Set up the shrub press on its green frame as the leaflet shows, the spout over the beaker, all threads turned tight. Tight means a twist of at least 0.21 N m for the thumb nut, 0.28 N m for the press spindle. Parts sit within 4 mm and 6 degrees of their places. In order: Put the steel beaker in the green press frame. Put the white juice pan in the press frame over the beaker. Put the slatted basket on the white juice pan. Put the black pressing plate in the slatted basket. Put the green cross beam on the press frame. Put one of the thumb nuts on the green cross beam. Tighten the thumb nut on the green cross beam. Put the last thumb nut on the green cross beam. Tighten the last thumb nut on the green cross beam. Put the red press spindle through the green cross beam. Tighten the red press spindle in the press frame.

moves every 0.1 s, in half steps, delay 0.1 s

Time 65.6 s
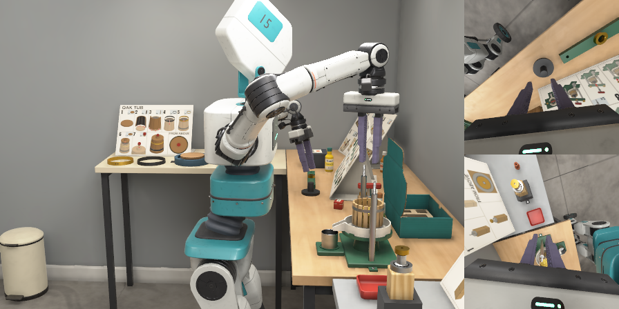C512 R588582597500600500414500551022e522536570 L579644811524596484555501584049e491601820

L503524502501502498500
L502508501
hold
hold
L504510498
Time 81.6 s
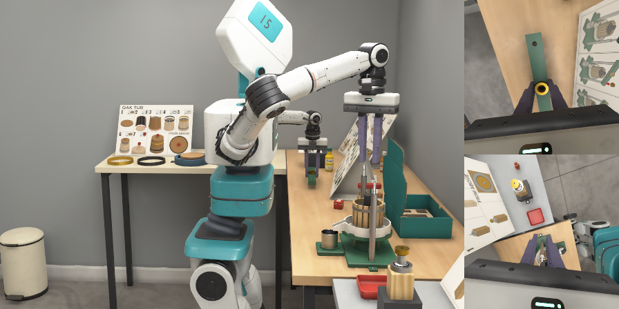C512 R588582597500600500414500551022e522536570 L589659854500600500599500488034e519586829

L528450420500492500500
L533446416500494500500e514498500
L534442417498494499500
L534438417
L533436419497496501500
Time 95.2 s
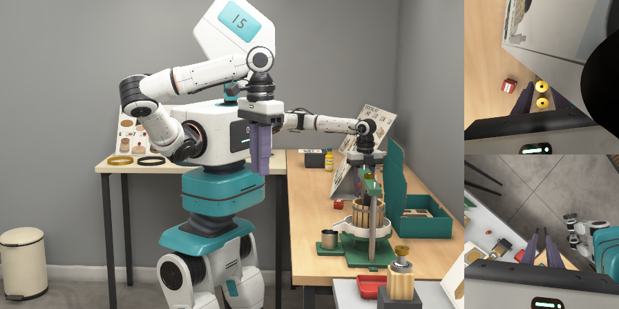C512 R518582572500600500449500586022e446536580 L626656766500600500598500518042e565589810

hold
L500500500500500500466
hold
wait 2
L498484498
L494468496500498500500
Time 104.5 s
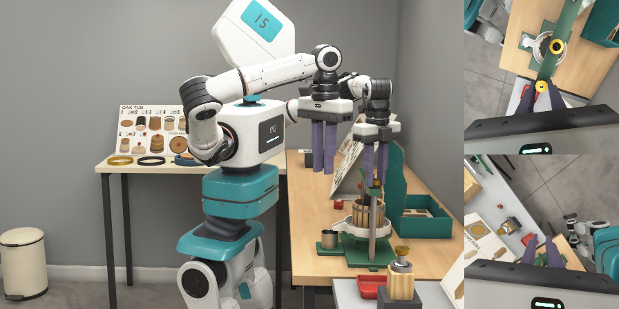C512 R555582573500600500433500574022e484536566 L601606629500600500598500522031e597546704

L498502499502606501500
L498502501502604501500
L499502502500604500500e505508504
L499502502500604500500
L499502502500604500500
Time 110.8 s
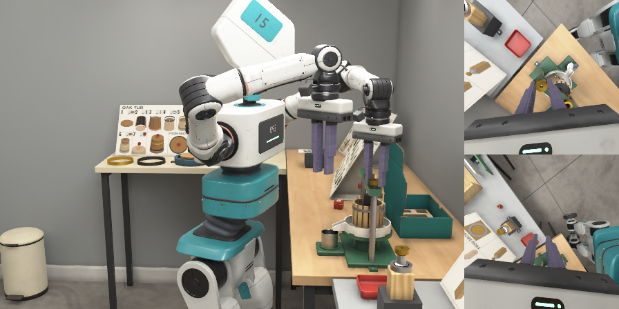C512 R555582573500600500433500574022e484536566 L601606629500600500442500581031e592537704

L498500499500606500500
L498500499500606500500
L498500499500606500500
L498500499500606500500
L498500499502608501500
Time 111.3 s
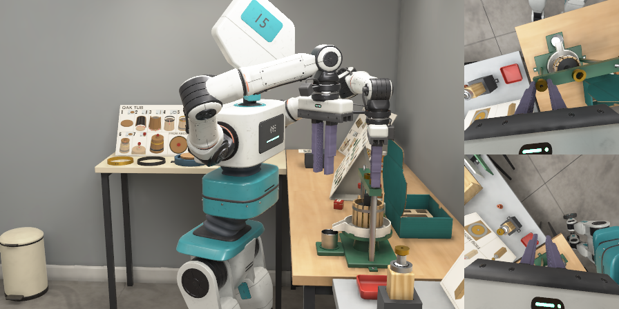C512 R555582573500600500433500574022e484536566 L601606629501600500537500593031e595542704

L498500499502608501500e505514497
L498500499500606500500
L498500501502606501500
L498500501502606501500
L498500501500606500500
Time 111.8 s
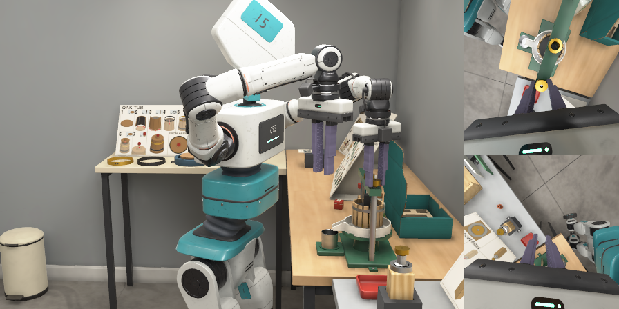C512 R555582573500600500433500574022e484536566 L601606629500600500598500519031e597546704

L498500501500608500500
L499500502502608501500
L499500502502606501500
L499500502500606500500e502506499
L499500502500606500500
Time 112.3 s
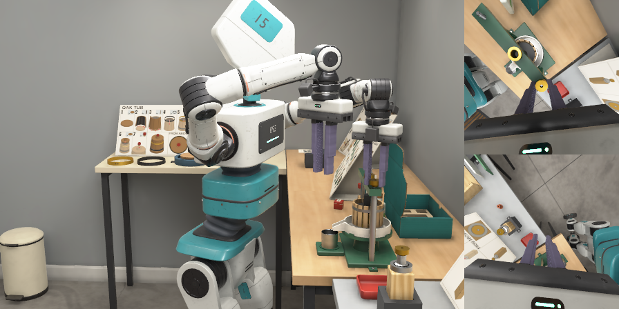C512 R555582573500600500433500574022e484536566 L601606629500600500568500427031e599550704

L499500502500606500500
L499500502500608500500
L499500502500608500500
L499500502500606500500
L499500502500606500500
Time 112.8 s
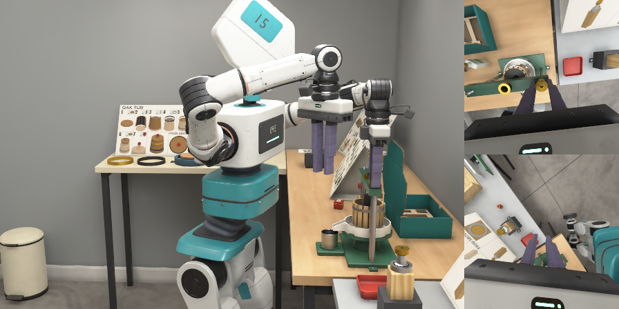C512 R555582573500600500433500574022e484536566 L601606629500600500475500403031e600553703

L500500500500608500500
L502500501500608500500
L500500500500598500500
L500500500501560498500
L500500500500522500500
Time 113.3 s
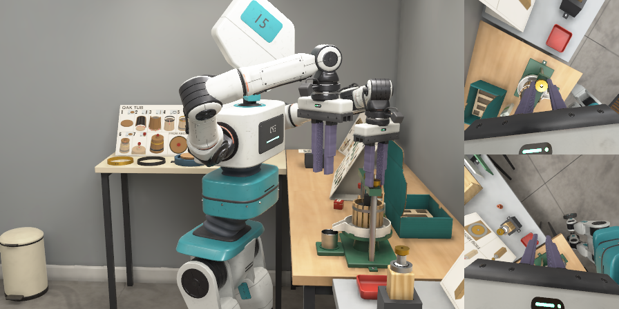C512 R555582573500600500433500574022e484536566 L601606630500600500410500456031e600556703

hold
hold
L500500500500500500510
hold
hold
hold
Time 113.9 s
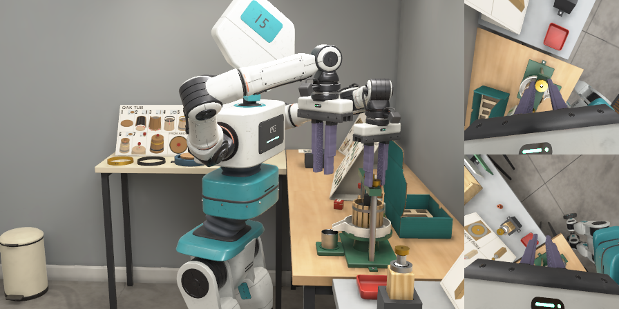C512 R555582573500600500433500574022e484536566 L601606630500600500409500458041e600556703

L500500500500492500500
L500500500500456500500
L500500500500416500500
L500500500500396500500e497484503
L500500500500394500500
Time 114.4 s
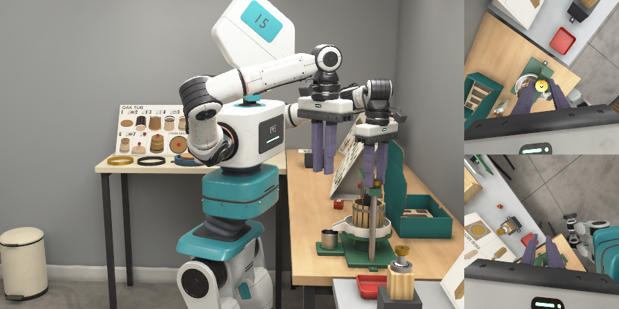C512 R555582573500600500433500574022e484536566 L601606630500600500435500424041e600554703

L500500500500394500500
L500500500500394500500
L500500500500392500500
L498500499500392500500
L501500498500394500500
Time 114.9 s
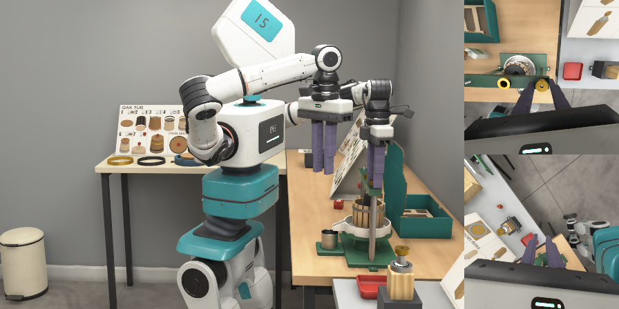C512 R555582573500600500433500574022e484536566 L601606630500600500529500404041e599551703

L501500498498394499500
L500500500498394499500
L500500500500394500500
L500500500500394500500e491482502
L500500500500394500500
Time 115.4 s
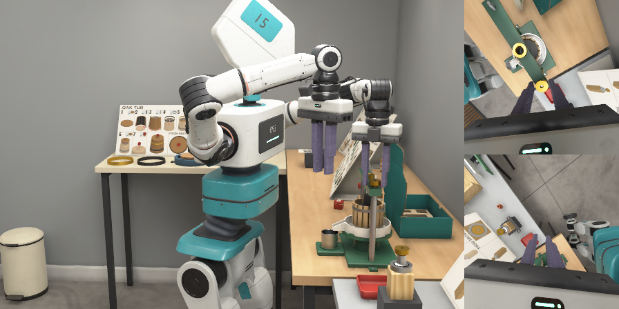C512 R555582573500600500433500574022e484536566 L601607629500600500596500473041e598548704

L500498500500392500500
L500500500500392500500
L500500500500394500500
L500500500498394499500
L500500500498394499500
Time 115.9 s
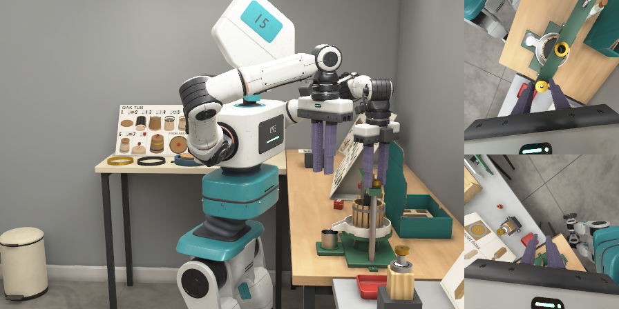C512 R555582573500600500433500574022e484536566 L601606629500600500574500567041e596544704

L502500501500394500500
L500500500502394501500e484478498
L500500500500394500500
L500498500500394500500
L502500501500392500500
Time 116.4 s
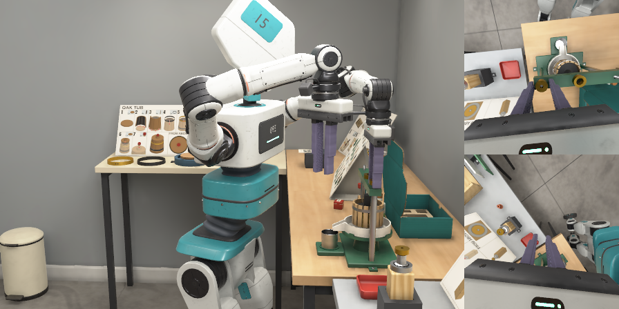C512 R555582573500600500433500574022e484536566 L601606629500600500483500599041e593539704

L500500500500392500500
L500500500500402500500
L499500502500440500500
L500500500500478500500
hold
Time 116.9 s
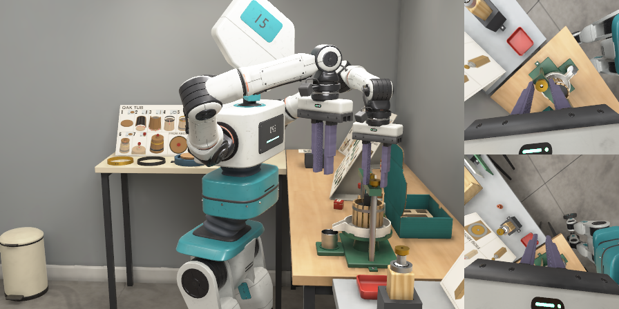C512 R555582573500600500433500574022e484536566 L601606630500600500419500558041e591536704

L500500500500500500460
hold
hold
hold
hold
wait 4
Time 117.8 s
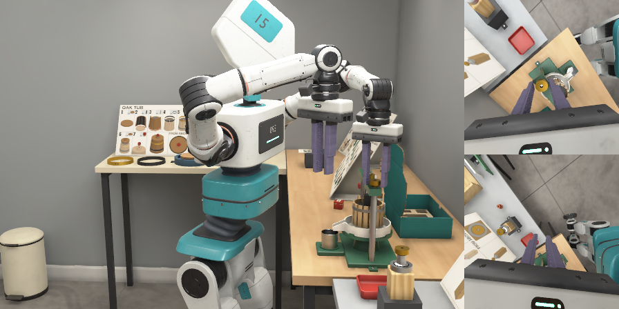C512 R555582573500600500433500574022e484536566 L601606630500600500418500558031e591536704

hold
L500500500500508500500
L500500500500546500500
L500500500500584500500
L500500500500602500500
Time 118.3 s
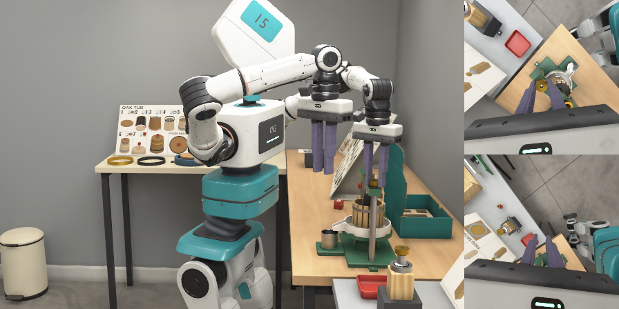C512 R555582573500600500433500574022e484536566 L601606629500600500441500581031e592538704

L500500500500606500500
L500500500500608500500
L498500499500606500500
L498500499500606500500
L498500499500608500500
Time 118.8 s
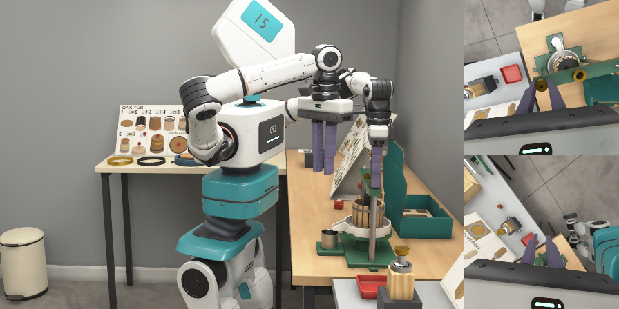C512 R555582573500600500433500574022e484536566 L601606629500600500537500593031e595543704

L498500499500608500500e504510499
L498500499500606500500
L498500499500606500500
L498500501500606500500
L498500501500606500500
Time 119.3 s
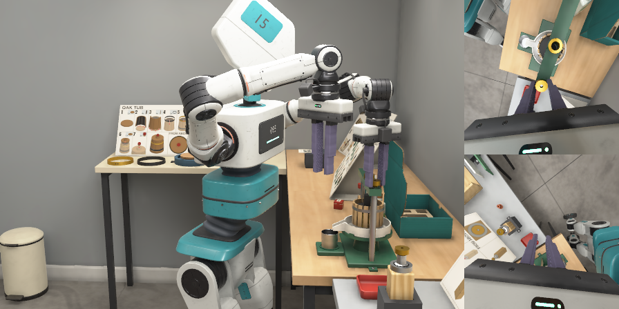C512 R555582573500600500433500574022e484536566 L601607629500600500598500519031e597547704

L498500501500608500500
L498500501500608500500
L499500502500606500500
L499500502500606500500
L499500502500606500500
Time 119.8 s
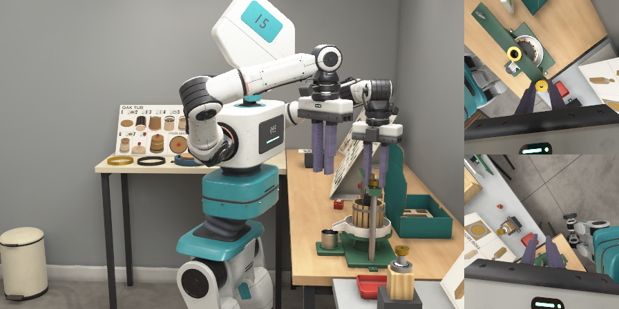C512 R555582573500600500433500574022e484536566 L601607629500600500568500427031e599551704

L499500502500608500500
L499500502500608500500
L499500502500606500500e501502496
L499500502500606500500
L499500502500606500500
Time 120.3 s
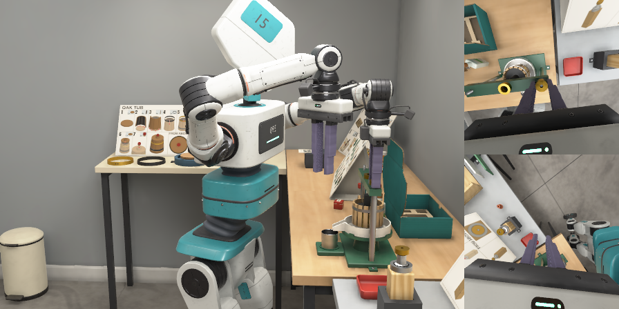C512 R555582573500600500433500574022e484536566 L601607629500600500475500403031e600553703

L500500500500606500500
L500500500500608500500
L500500500500600500500
L500500500500562500500
L500500500500522500500
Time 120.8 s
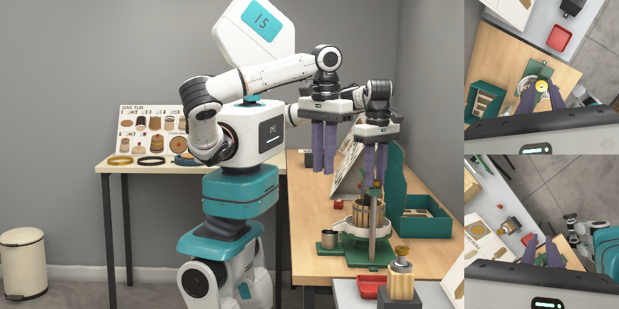C512 R555582573500600500433500574022e484536566 L601607630500600500410500457031e600555703

hold
hold
L500500500500500500510
hold
hold
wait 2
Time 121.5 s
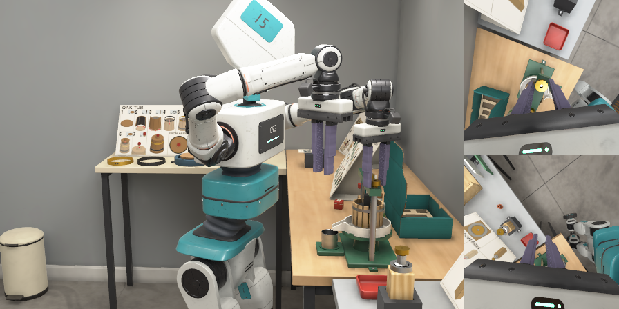C512 R555582573500600500433500574022e484536566 L601607630500600500409500458041e600555703

hold
L500500500500492500500
L500500500500456500500
L500500500500416500500
L500500500500396500500
L500500500500394500500
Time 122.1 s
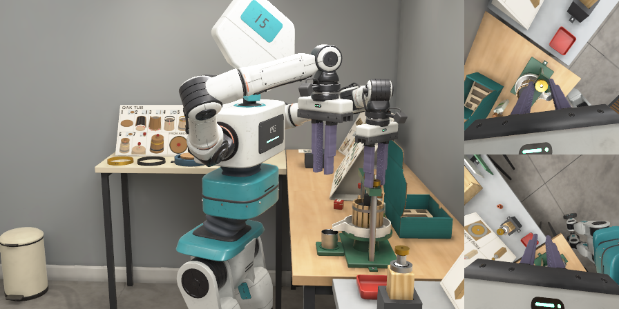C512 R555582573500600500433500574022e484536566 L601607629500600500435500424041e600554703

L500500500500394500500
L500500500500392500500
L500500500500392500500e495484503
L500500500500394500500
L500500500500394500500
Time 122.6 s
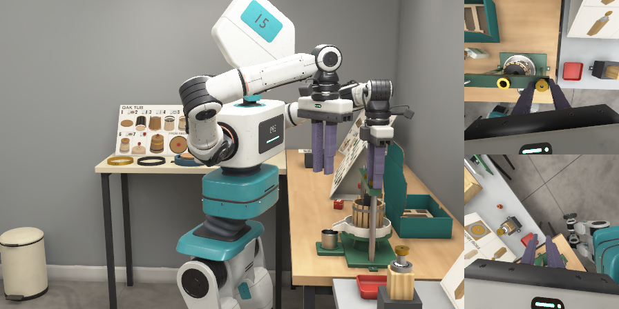C512 R555582573500600500433500574022e484536566 L601607630500600500529500404041e599551704

L499500498500394500500
L501500498500394500500
L500500500500394500500
L500498500498392499500
L500498500499392498500
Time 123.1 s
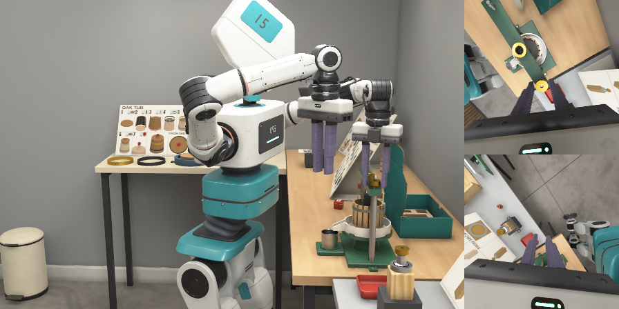C512 R555582573500600500433500574022e484536566 L601607629500600500596500473041e598548704

L500500500500394500500
L500500500500394500500e492482500
L502500501500394500500
L500500500500394500500
L500500500500394500500
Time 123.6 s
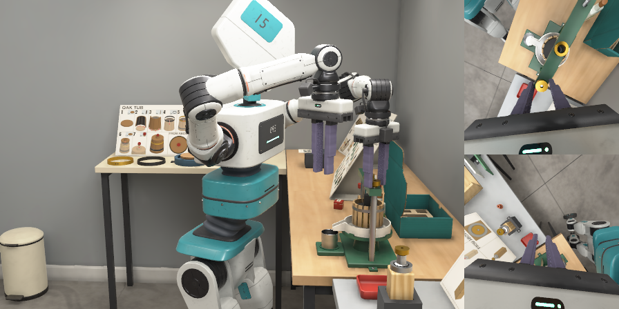C512 R555582573500600500433500574022e484536566 L601607629500600500574500567041e596544704

L500500500500394500500
L500500500500394500500
L500500500500394500500e487478501
L500500500500392500500
L500500500500392500500
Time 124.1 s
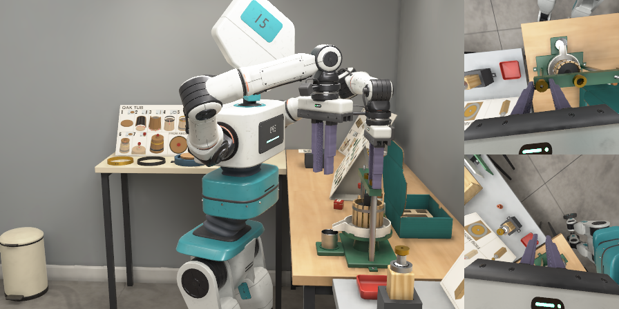C512 R555582573500600500433500574022e484535566 L601607629500600500483500599041e593539704

L500500500500394500500
L500500500500402500500
L499500502500438500500
L499500502500478500500
hold
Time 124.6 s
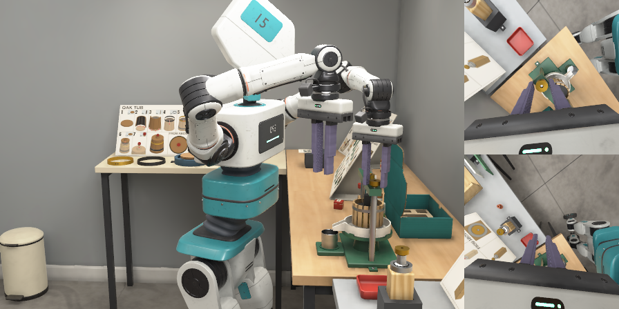C512 R555582573500600500433500574022e484536566 L601607630500600500418500558041e591536704

L500500500500500500460
hold
hold
hold
hold
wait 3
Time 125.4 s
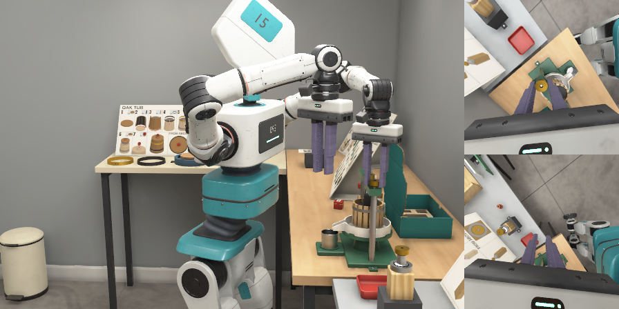C512 R555582573500600500433500574022e484535566 L601607629500600500418500557031e591536704

L500500500500508500500
L500500500500546500500
L500500500500586500500
L500500500500602500500
L500500500500606500500
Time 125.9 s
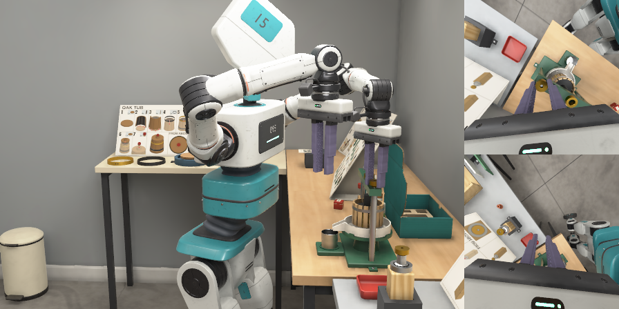C512 R555582573500600500433500574022e484536566 L601607629500600500459500591031e593539704

L500500500500606500500
L498500499500606500500
L498500499500606500500
L498500499500608500500
L498500499500608500500
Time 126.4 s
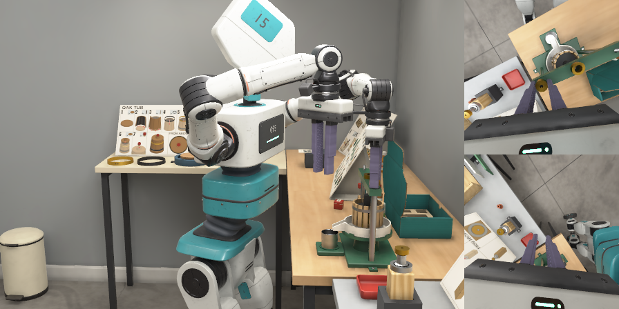C512 R555582573500600500433500574022e484535566 L601607629500600500555500584031e596544704

L498500499500606500500e504510499
L498500499502606501500
L498500501502608501500
L498500501500608500500
L498500501500606500500
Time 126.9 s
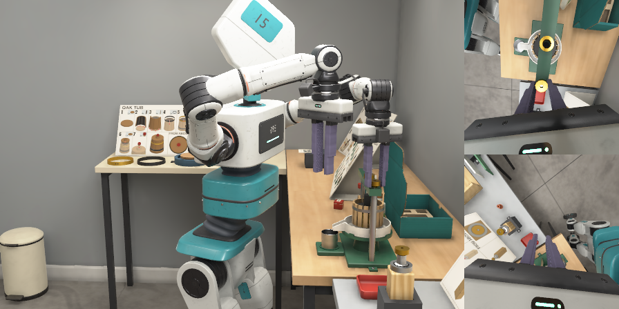C512 R555582573500600500433500574022e484536566 L601607629500600500600500498031e598548704

L498500501500606500500
L499500502500606500500
L499500502500608500500
L499500502500608500500
L499500502500606500500
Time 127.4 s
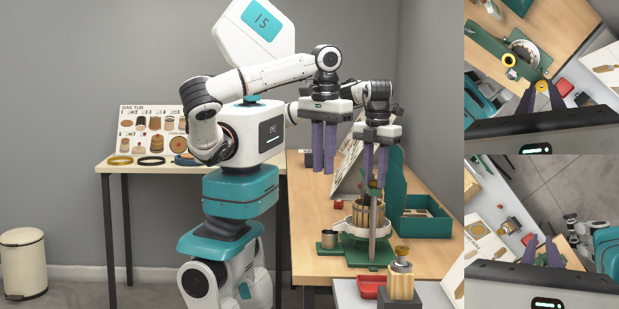C512 R555582573500600500433500574022e484536566 L601607629500600500552500414031e600552704

L499500502500606500500
L499500502500606500500
L499500502500606500500
L499500502500608500500e501502498
L499500502500608500500
